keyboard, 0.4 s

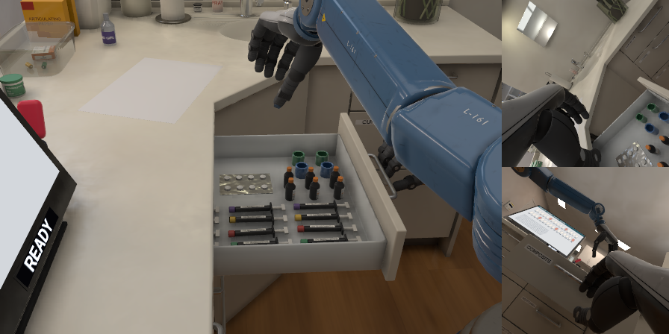R 325 590 871, -80 57 -17, -56 -82 -11, 31, tips 21 40 177, 30 93 178, 5 91 177, -18 93 172, -39 97 155. L 60 380 888, -32 93 20, 3 22 -97, 69, tips 21 -21 176, 30 -112 178, 5 -112 178, -18 -112 173, -39 -115 155. Camera 636, 1 55 84, 100 -1 0

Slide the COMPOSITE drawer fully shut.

R> a78 f1 s4 middle 0 2 1 L> x1
